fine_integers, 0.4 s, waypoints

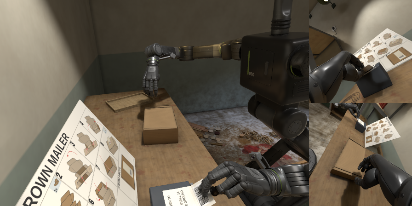R 507 -188 948, 0 0 -100, 32 95 0, 26, tips 15 26 124, 21 68 125, 4 67 125, -13 68 122, -27 70 109. L 486 391 893, 88 -1 -47, -47 1 -88, 0, tips 15 -41 123, 23 -52 125, 6 -53 124, -10 -41 57, -22 -41 52. Base. Camera 646 714 1277, -13 -91 -39, -98 17 -6
50689,-18848,94755,5083,30997,74,2621,1524,2606,12398,2101,6755,12491,378,6699,12482,-1267,6807,12191,-2742,6979,10943,48562,39103,89262,-15549,15722,-9381,0,1501,-4136,12349,2313,-5220,12532,568,-5305,12426,-979,-4123,5700,-2154,-4050,5166,0,0,0

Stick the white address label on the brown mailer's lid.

50593,-18852,94813,5081,30986,79,2617,1521,2677,12446,2102,6687,12527,375,6707,12479,-1270,6800,12194,-2743,6940,10943,47752,38887,92570,-15536,15711,-9388,0,1616,-4989,12009,2187,-4647,12310,549,-5021,12211,-1023,-4364,5562,-2173,-4196,5032,-5,-2,0
